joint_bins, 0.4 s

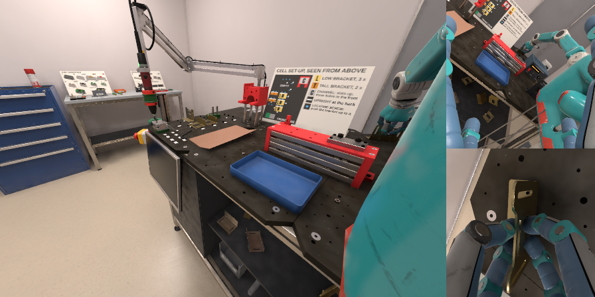R joints 9 98 -90 42 -26 30 41, 56 -947 900, -7 -46 -88, 33 83 -46, 9, tips 0 -9 124, 12 0 124, 0 13 123, -8 0 125. L joints 42 81 -45 117 -1 46 -96, 383 177 1175, 0 -100 1, 0 1 100, 126, tips 0 73 123, 73 0 123, 0 -73 123, -73 0 123. Torso joints 494. Base. Head -46 28. Camera 140 -65 1116, 62 -64 -46, -72 -70 0

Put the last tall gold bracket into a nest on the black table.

128 131 128 132 127 127 129 0 128 155 106 94 128 94 128 94 96 157 128 91 128 128 128 128 128 128 128 255 128 128 128 128 128 128 128 128 128 128 128 128 128 128 128 128 128 128
